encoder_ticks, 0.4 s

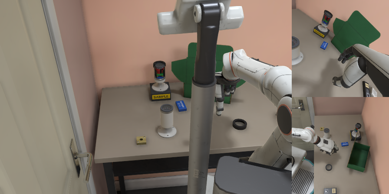R joints -26 -28 136 -18 42 -1, 418 182 126, -1 -1 -100, 94 34 -1, 73, tips 21 19 177, 33 114 178, 9 114 178, -14 57 94, -30 56 85. Torso joints 435. Base. Camera -612 58 854, 76 33 -56, 36 -93 -5
1751,1725,3595,1848,2529,2041,73,21,19,177,33,114,178,9,114,178,-14,57,94,-30,56,85,435,0,0,2048

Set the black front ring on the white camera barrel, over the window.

1918,1760,3602,2171,2522,1527,74,21,19,177,33,115,178,10,114,178,-14,57,94,-30,56,84,435,0,0,2048
